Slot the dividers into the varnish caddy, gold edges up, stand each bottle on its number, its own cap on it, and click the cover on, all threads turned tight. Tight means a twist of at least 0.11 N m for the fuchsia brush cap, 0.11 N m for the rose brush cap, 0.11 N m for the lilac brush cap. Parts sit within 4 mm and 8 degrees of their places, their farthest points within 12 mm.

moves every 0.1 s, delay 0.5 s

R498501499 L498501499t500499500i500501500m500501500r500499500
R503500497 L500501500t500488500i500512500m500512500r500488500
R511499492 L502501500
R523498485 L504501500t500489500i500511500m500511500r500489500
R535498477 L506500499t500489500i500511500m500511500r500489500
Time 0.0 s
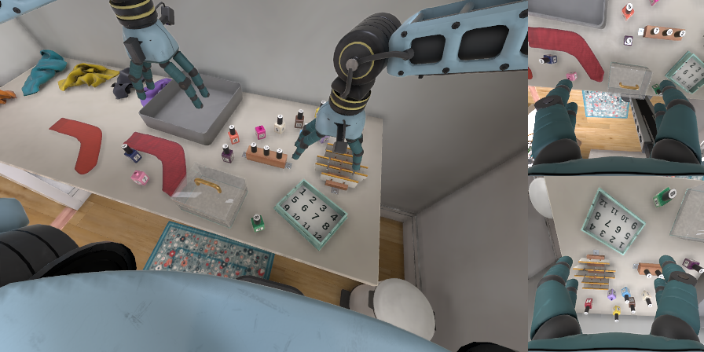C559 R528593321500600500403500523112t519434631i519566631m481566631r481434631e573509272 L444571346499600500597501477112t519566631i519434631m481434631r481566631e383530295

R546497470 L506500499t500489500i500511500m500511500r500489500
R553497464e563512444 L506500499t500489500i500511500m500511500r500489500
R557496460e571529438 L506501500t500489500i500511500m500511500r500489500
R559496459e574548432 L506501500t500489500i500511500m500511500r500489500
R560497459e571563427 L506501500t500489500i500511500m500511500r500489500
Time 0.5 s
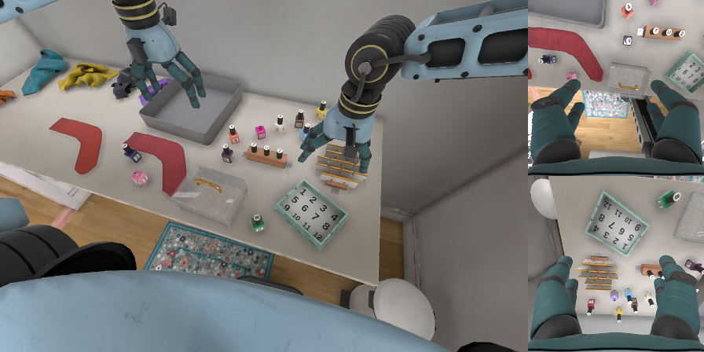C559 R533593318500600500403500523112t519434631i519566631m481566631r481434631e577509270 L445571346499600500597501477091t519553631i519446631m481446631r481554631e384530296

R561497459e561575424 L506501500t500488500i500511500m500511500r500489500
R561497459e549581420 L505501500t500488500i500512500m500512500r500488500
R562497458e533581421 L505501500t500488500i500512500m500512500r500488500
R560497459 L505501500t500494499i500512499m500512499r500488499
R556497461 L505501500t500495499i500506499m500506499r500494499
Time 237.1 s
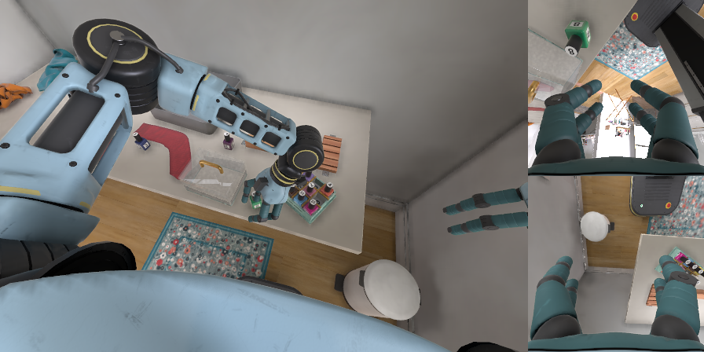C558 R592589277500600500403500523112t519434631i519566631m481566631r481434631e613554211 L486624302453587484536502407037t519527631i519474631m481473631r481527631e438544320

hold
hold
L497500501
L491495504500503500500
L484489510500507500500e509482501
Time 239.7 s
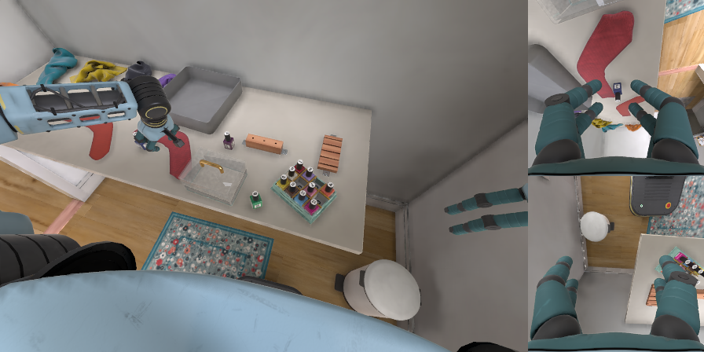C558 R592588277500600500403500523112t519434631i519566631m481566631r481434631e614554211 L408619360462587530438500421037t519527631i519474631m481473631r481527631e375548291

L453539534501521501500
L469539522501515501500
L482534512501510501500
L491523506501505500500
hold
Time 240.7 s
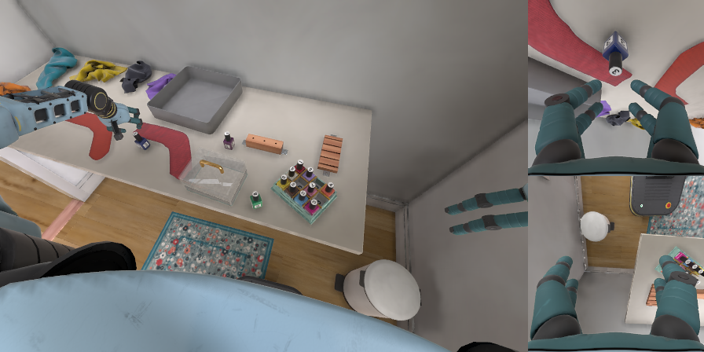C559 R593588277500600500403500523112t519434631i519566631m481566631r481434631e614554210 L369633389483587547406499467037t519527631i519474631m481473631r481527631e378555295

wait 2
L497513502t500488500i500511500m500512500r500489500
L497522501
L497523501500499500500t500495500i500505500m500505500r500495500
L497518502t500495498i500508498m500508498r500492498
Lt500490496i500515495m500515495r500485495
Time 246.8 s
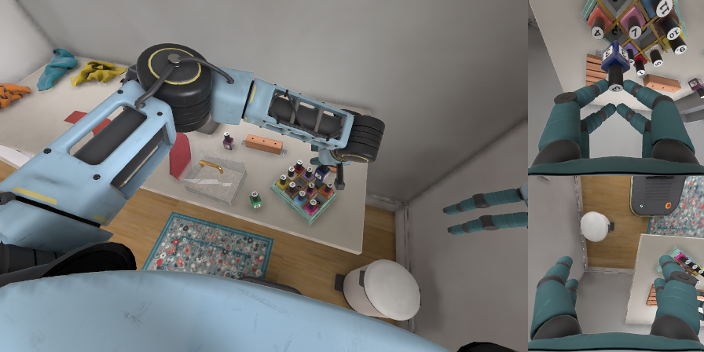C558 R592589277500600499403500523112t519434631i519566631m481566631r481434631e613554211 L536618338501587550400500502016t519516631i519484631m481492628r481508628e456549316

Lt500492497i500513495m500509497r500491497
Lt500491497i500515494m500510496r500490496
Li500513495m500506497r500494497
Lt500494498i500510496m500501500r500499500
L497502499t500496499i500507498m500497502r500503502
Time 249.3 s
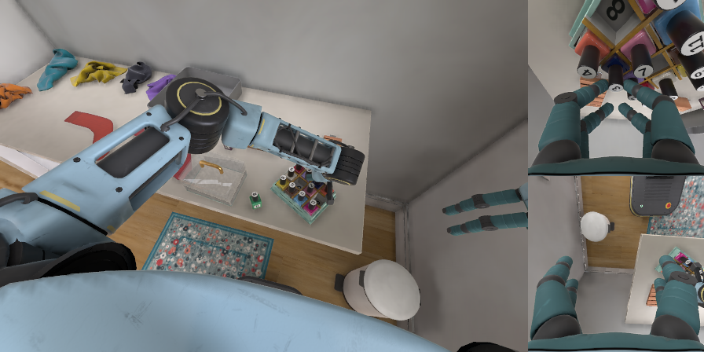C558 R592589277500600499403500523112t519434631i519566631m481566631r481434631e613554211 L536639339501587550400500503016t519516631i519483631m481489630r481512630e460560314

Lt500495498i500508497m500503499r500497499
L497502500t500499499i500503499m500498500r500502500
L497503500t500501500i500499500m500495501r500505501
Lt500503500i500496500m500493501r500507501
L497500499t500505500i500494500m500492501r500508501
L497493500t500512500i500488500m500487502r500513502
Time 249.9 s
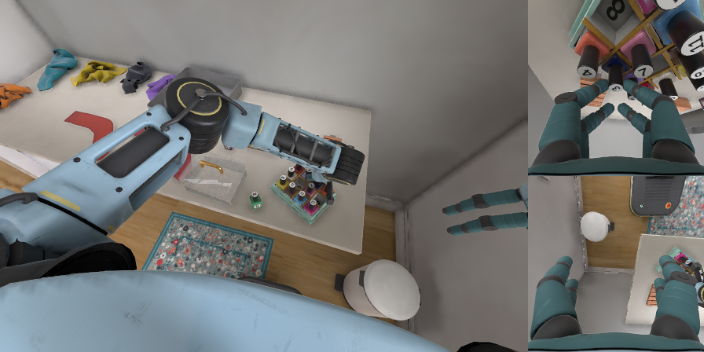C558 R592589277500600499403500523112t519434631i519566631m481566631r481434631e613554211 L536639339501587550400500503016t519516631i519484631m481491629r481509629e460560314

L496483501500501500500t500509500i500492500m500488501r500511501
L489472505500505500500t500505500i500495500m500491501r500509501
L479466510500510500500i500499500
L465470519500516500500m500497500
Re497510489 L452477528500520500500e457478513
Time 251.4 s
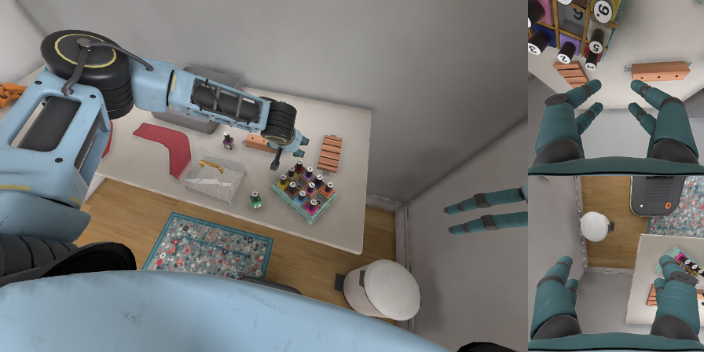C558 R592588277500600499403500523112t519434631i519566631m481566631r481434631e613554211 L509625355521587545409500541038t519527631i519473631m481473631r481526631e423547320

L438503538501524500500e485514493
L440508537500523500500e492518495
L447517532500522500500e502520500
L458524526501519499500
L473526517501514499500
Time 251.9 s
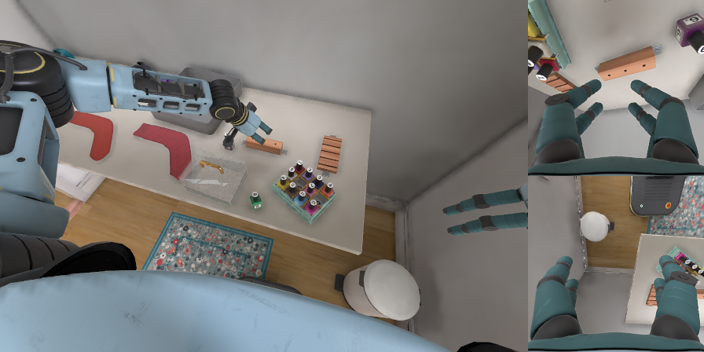C558 R592589277500600500403500523112t519434631i519566631m481566631r481434631e614554210 L485625370534587536426500568038t519527631i519473631m481473631r481526631e402547314

L485524509501508500500
L493517504
hold
hold
hold
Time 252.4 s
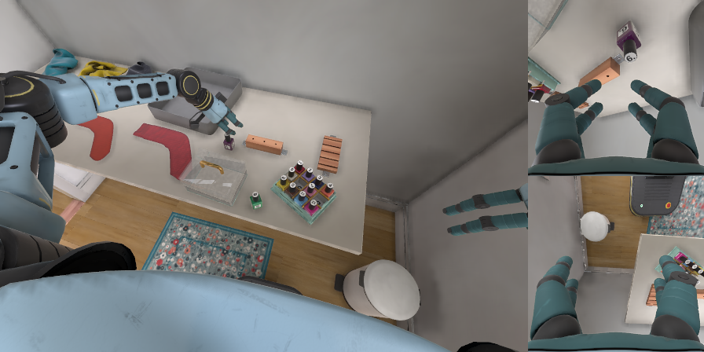C558 R592589277500600500403500523112t519434631i519566631m481566631r481434631e614554210 L463629383543587524450501586038t519527631i519473631m481473631r481526631e396556311

hold
hold
hold
hold
hold
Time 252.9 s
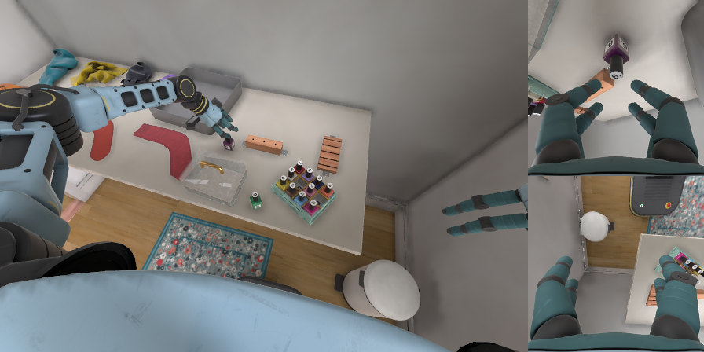C558 R592589277500600500403500523112t519434631i519566631m481566631r481434631e613555210 L460636386545587522456500590038t519527631i519473631m481473631r481526631e398561311

L499501501
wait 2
L499512501t500488500i500512500m500511500r500489500
L498521501
L498522501t500495500i500505500m500505500r500495500
L498516501t500495498i500508498m500508498r500492498
Lt500490496i500516494m500515495r500485495
Lt500484494i500524490m500523491r500477490
L499503500
Lm500511495r500489495
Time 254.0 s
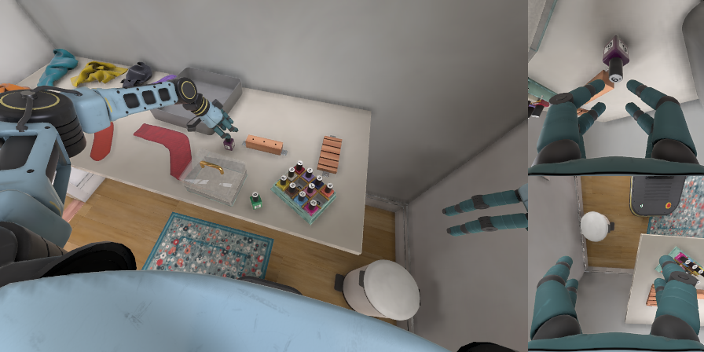C558 R592589277500600500403500523112t519434631i519566631m481566631r481434631e614554210 L460638386545587522456500590023t519519631i519480631m481479631r481520631e399562311

Lt500488496i500519492m500508497r500492497
Lt500489496i500517493m500506497r500494497
L498502501t500490497i500516494m500505498r500495498
L498499501t500491497i500514495m500503499r500496499
L499491501t500492497i500513495m500502499r500498499
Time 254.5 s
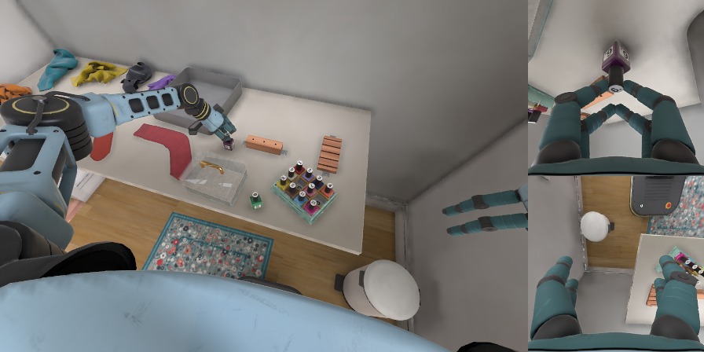C558 R592589277500600500403500523112t519434631i519566631m481566631r481434631e613555210 L460641386545587522456500590014t519515630i519485630m481494627r481505627e400564312

L501482499500502500500t500493498i500512496m500501500r500499500
L509473493500504500500t500494498i500510496m500499500r500500499e500478504
L519467484500506499500i500509497r500501500e500475505
L532468474500508499500t500495498m500498500r500501500e502475505
L542471467500510499500i500508497e507475506
L548476462499511500500t500494498i500509497m500499500
L551480459499511500500t500492498i500512496m500503499r500498499
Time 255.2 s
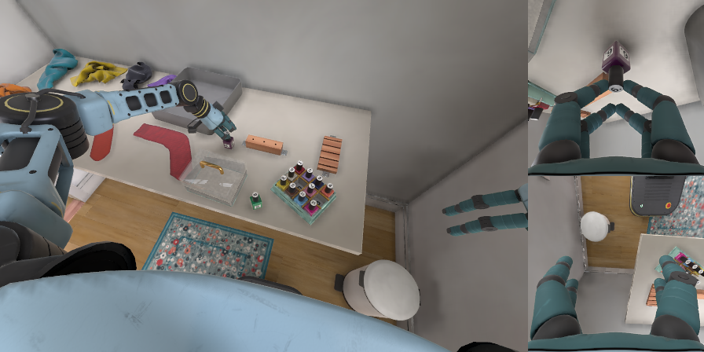C559 R592589277500600499403500523112t519434631i519566631m481566631r481434631e614554210 L460638385545587522456500590015t519516631i519484631m481493628r481506628e399563311

L553483457499511500500t500491497i500514495m500505498r500495498
L554484457500512499500m500505498
L554484457500512499500t500492497i500513495m500503499r500497499e532485515
L554484457500512499500t500493498i500511496m500501500r500499500e537483516
L553484457499511500500t500494498i500510496m500499500r500501500
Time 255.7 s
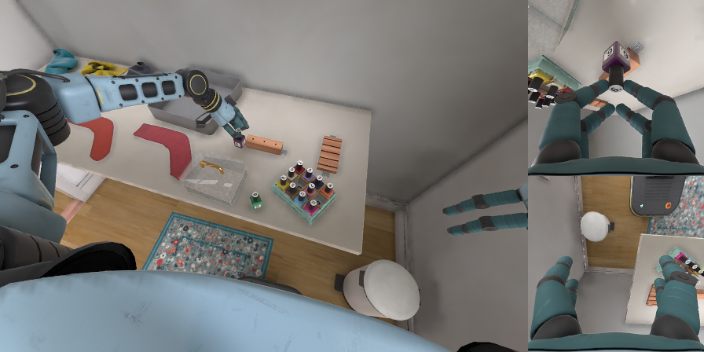C558 R592589277500600499403500523112t519434631i519566631m481566631r481434631e614555210 L475626374547587517467500594016t519516630i519484631m481491628r481507628e397555311

L553485457499511500500t500495499i500509497m500499501r500502501
L553486456499511500500i500508498m500498501r500502501
L553489457500511499500t500495499r500502501e553488514
L549496460500510499500t500496499i500507498m500498501r500502501
L542504466500509499500t500497499i500506498m500497501r500504501
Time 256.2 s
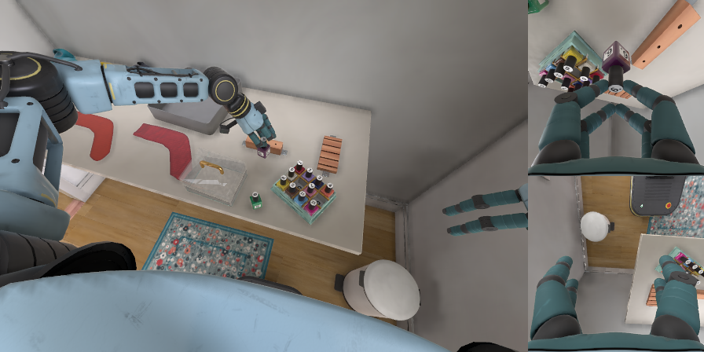C558 R592589277500600499403500523112t519434631i519566631m481566631r481434631e614554210 L497619357549587510482499598015t519515631i519484631m481492628r481506628e402550314

L529511475500507500500t500498499i500504498m500496501r500504501
L516514485500505500500m500496501r500504501
L506512493t500498499i500503499m500496501r500503501
L501507497500502499500t500496499i500507498m500501500r500499500
Lt500493498i500512496m500507498r500493498
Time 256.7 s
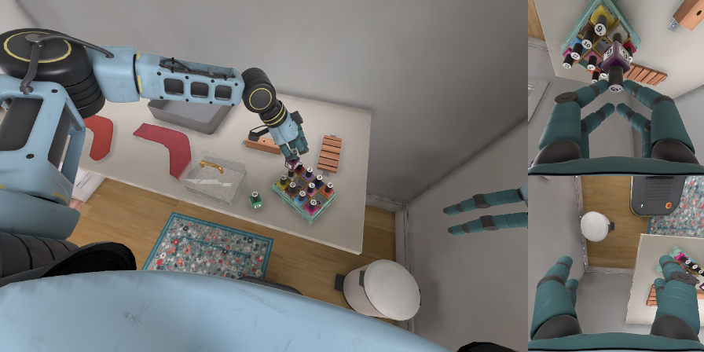C558 R592589277500600499403500523112t519434631i519566631m481566631r481434631e613554211 L519614341550587502496500600016t519516631i519483631m481490629r481509629e414545318

Lt500491496i500515494m500510496r500490496
Lt500491497i500513495m500508497r500492497
L498501500t500494497i500510496m500501499r500499499
Lt500495499i500508497m500498501r500502501
Lt500496499i500507498m500497501r500503501
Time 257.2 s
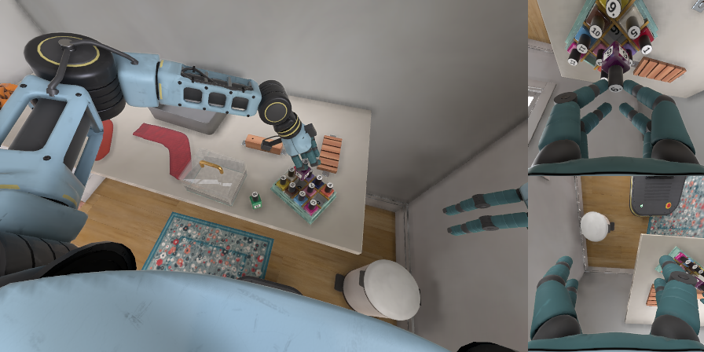C558 R592589277500600499403500523112t519434631i519566631m481566631r481434631e613554211 L525618336550587499502500600016t519516631i519483631m481487630r481512630e421547320

Lt500495499i500509498m500499501r500501501
Li500508497m500499500r500501500
Lt500495498i500508497m500499500r500501500
Lt500496499i500506498m500498501r500502501
Lt500497499i500505498m500497501r500503501
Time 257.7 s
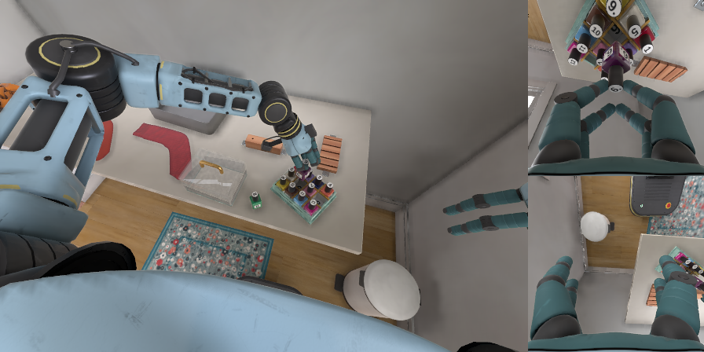C558 R592589277500600499403500523112t519434631i519566631m481566631r481434631e613554211 L525618336550587499502500600016t519516631i519484631m481492628r481507628e421548320

Li500506498
hold
L497500499t500496499
Lt500495498i500508497m500502499r500498499
Lt500494498i500509497m500503499r500497499
Li500510497m500504499r500496499
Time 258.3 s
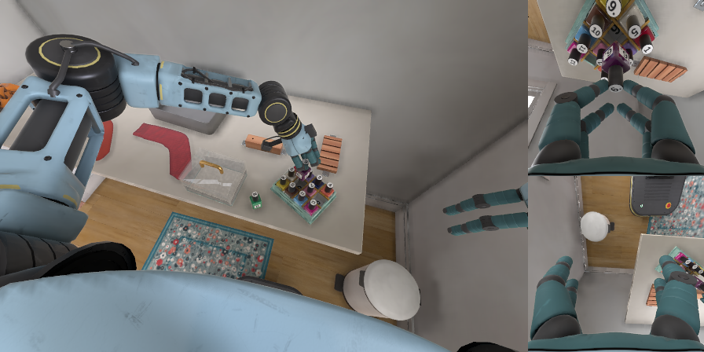C558 R592589277500600499403500523112t519434631i519566631m481566631r481434631e613554211 L525618336550587499502500600016t519516631i519483631m481489629r481510629e421548320

Lt500493498i500511496m500504499r500496499
Li500510497
Lt500494498i500509497m500499500r500501500
L498507499t500496499i500506498m500497501r500503501
L498516499t500497499i500505498m500496501r500505501
L498525499t500498500i500504499m500496502r500504502
L498529499r500504502e527511504
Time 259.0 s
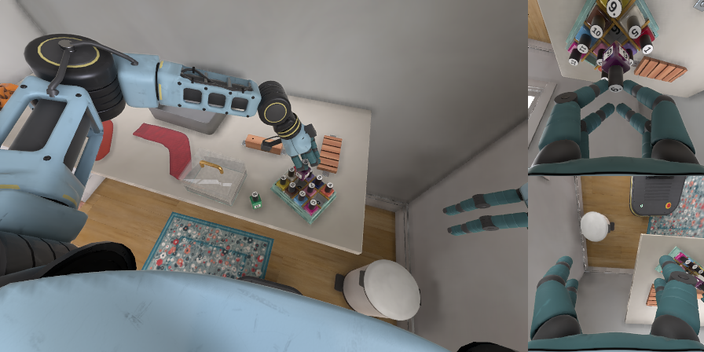C558 R592589277500600499403500523112t519434631i519566631m481566631r481434631e613554211 L525618336550587499502500600015t519515631i519484631m481492628r481507628e421548320

L498530499t500496499i500507498m500499500r500500501e528511503
L498529500500500501500t500496499i500506499
L498528500t500497499i500505499m500499500r500500499
L498527500t500498499i500504499m500498501r500502500
L498524499
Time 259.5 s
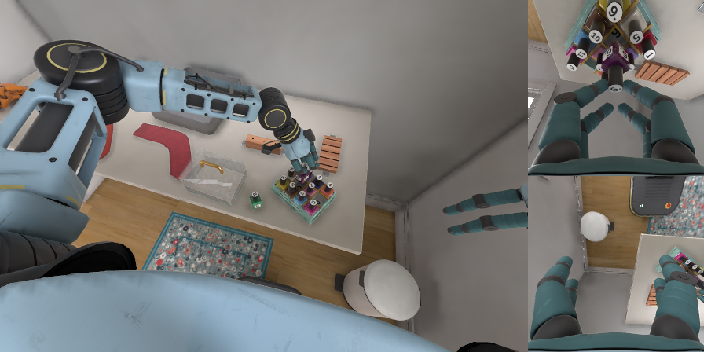C558 R592589277500600500403500523112t519434631i519566631m481566631r481434631e613554211 L525623335550587499502500600017t519516631i519483631m481488630r481511629e422550320

L498520499i500503499m500498501r500502501
L498514499
L498509500t500497499i500505498m500500499r500499500
hold
Lm500501499
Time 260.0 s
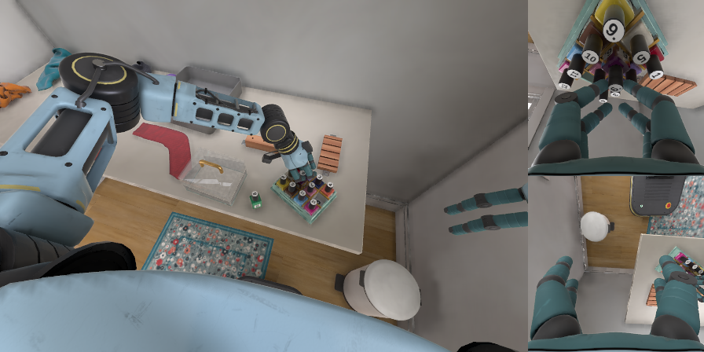C558 R592588277500600500403500523112t519434631i519566631m481566631r481434631e613554211 L525634335549587498503500600017t519516631i519483632m481487630r481512630e425554320

Lt500496499i500506498m500502500r500498499
Lt500495498i500508497m500503499r500497498
Lm500504499r500496498
Lm500502499r500498499
Lt500495498i500509497m500502499r500498499
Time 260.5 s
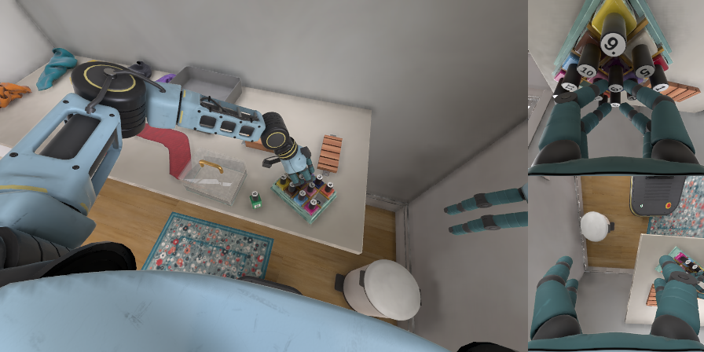C558 R592588277500600500403500523112t519434631i519566631m481566631r481434631e613554211 L525638335549587499502500600017t519516631i519483631m481486630r481513630e426557320

Lt500494498i500510496m500502499r500498499
Lm500503499r500497499
L498501499t500497499i500505498m500501500r500499500
L498502499t500501500i500499500m500499500r500501500
L498503499t500502500i500498500m500496501r500504501
Lt500504500i500496500m500494501r500506501
L498497500t500510500i500490500m500487502r500514502
L498489500i500491500m500487502r500514502
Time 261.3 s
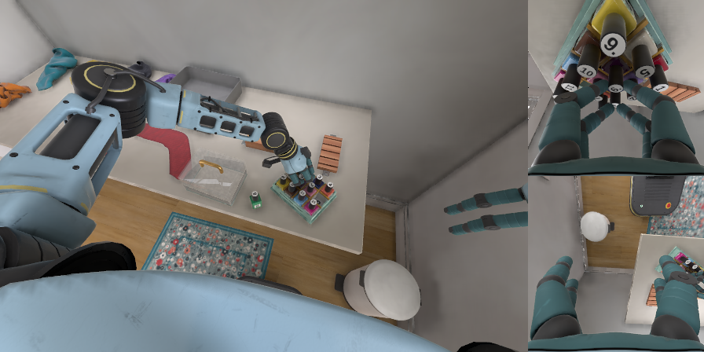C558 R592588277500600499403500523112t519434631i519566631m481566631r481434631e613554211 L525638335549587499502500600016t519516631i519484631m481491628r481508628e426557320

L494478499500502499500i500494500m500489502r500512502e508486501
L487469496500505499500m500493501r500508501e500481501
L475467490500510500500
L460472484500513500500m500497500
L448480479500516500500
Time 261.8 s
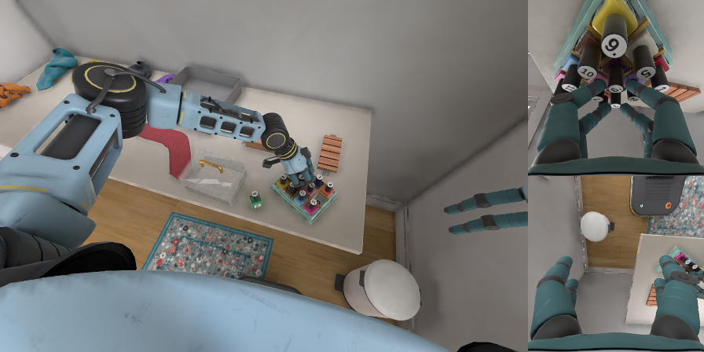C558 R592588277500600499403500523112t519434631i519566631m481566631r481434631e613554211 L525638335549587499502500600029t519523631i519477631m481483630r481516629e426557320

L440488477500517500500
L437497475499518500500e463498488
L437503475499518500500e465498486
L443512477499517500500
L452521481499516500500
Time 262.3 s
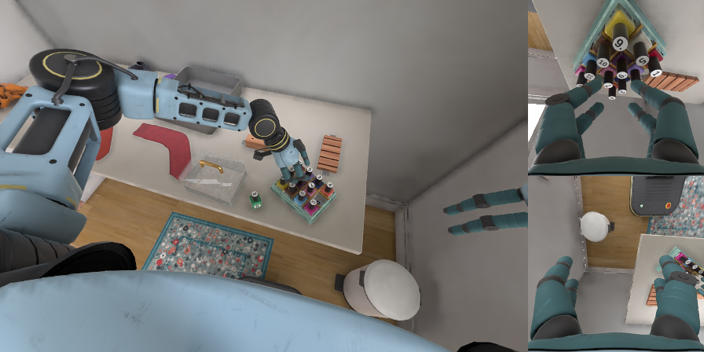C558 R592589277500600499403500523112t519434631i519566631m481566631r481434631e613554211 L517627332549587494512500599037t519527631i519473631m481474631r481526631e418552320

L465526486499513500500
L479526492
L490520496
hold
L497506500
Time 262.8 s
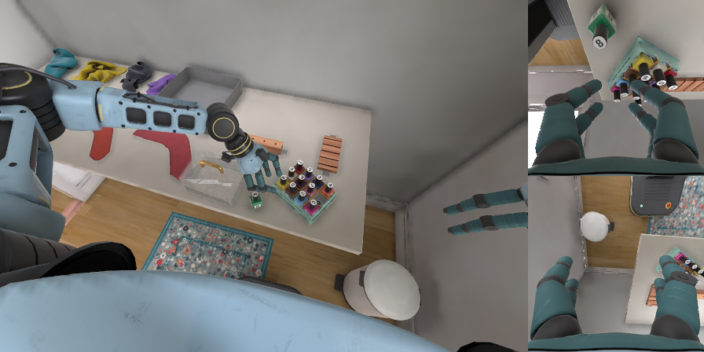C558 R592589277500600500403500523112t519434631i519566631m481566631r481434631e614554211 L495627323547587483535499594037t519527631i519473631m481473631r481526631e397552312

hold
hold
L498501500
hold
hold
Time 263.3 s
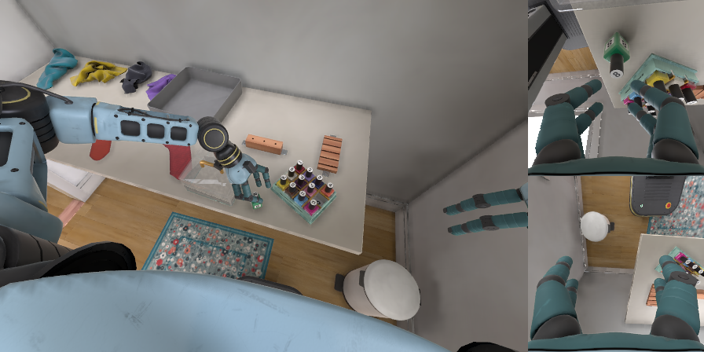C558 R592589277500600499403500523112t519434631i519566631m481566631r481434631e614554211 L488635319545586478543500590037t519527631i519473631m481473631r481526631e393556309

hold
hold
L499501501
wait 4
L498511501t500488500i500512500m500511500r500489500
L498520501500501500500t500497499i500504499m500504499r500496499
L498521501t500493498i500512497m500512497r500489497
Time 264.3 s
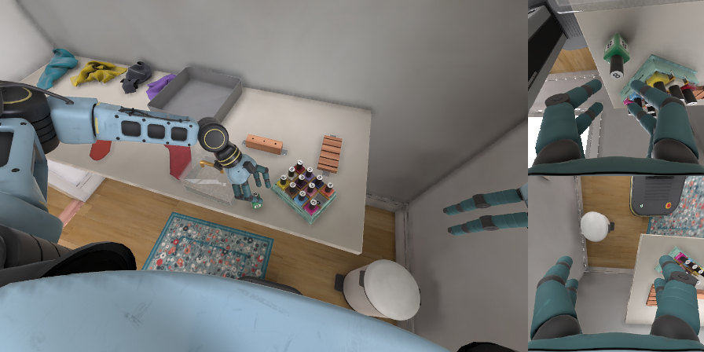C558 R592589277500600500403500523112t519434631i519566631m481566631r481434631e614554211 L488635320545587478543500590037t519527631i519473631m481473631r481526631e393556309

L499515501t500495500i500505500m500504500r500496500
Lt500497501i500503501
Lt500498502i500502502m500501502r500499502
Lt500499500i500502500m500501500r500499500
Lt500493497i500511495m500510496r500491496
Lt500488494i500519491m500518492r500483492
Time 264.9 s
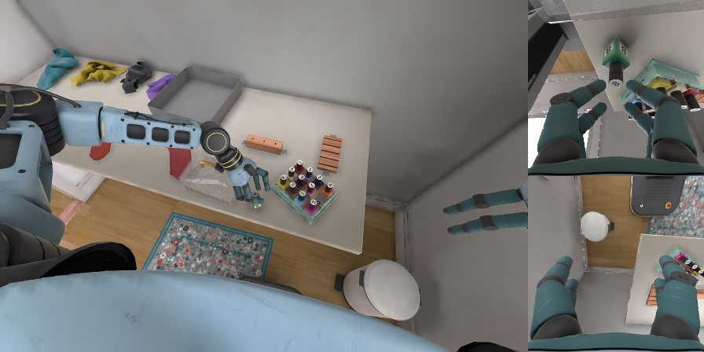C558 R592589277500600500403500523112t519434631i519566631m481566631r481434631e614554211 L488639320545587478544500590025t519521630i519480630m481480630r481520630e394559309

Lt500487494i500520490m500519492r500482492
L498500501t500486495i500521491m500514494r500486494
L498497500r500490496
L498490500500499500500e511490508
L500481500500498500500e511487508
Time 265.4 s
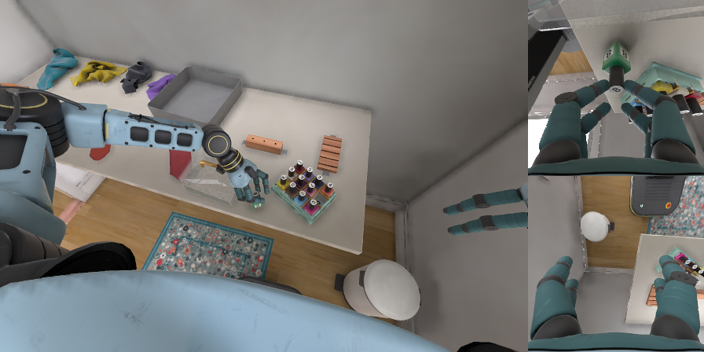C558 R592589277500600500403500523112t519434631i519566631m481566631r481434631e614554211 L488641320545587478544500590016t519517631i519485631m481487629r481513629e395559310

L505469500500496500500t500488495i500520491m500508496r500491496e510481508
L513460500500493500500t500489496i500519492m500507497r500493497e514479510
L527455500500491500500i500518492m500506497r500494497e525477516
L540455500500489500500t500490497i500517493m500505498r500495498e537476521
L551460500500488500500e553475526
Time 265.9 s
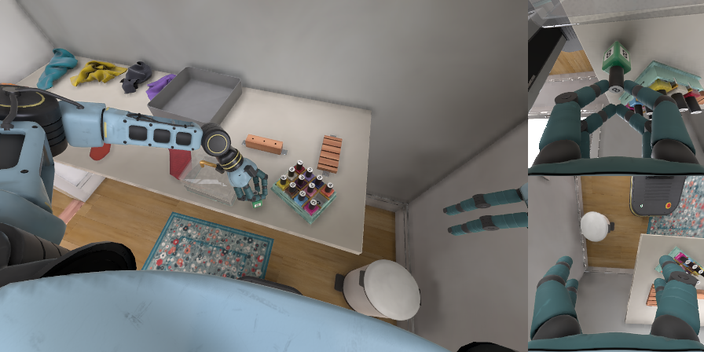C558 R592589277500600499403500523112t519434631i519566631m481566631r481434631e614554211 L488639320545587478543500590014t519515630i519485630m481494627r481506627e394559310

L558466499500487499500t500491497i500516494m500504498r500496498e561475526
L562470499500487499500i500515494r500497498e570478525
L563474499500487499500t500492497i500513495m500502499r500498499e575480521
L565479499500487499500i500512495m500501499r500499499e579481516
L565486499500487499500t500493498r500499500
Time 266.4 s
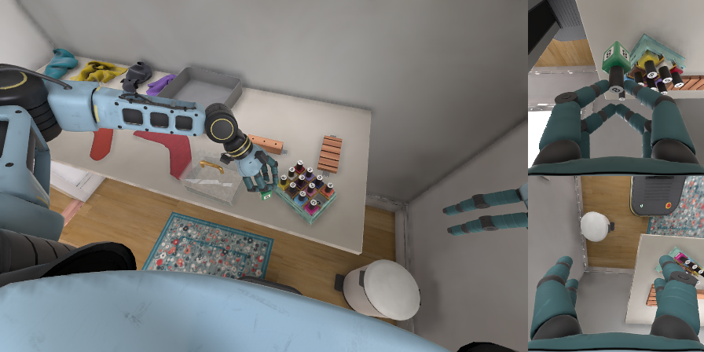C558 R592589277500600499403500523112t519434631i519566631m481566631r481434631e614554211 L498623320547587484533500594015t519516630i519485630m481494627r481506627e396552311

L558500499500488499500
L547513499500489499500t500492497i500514495m500503499r500497499
L530521499500491499500
L515522499500493499500
L504516500
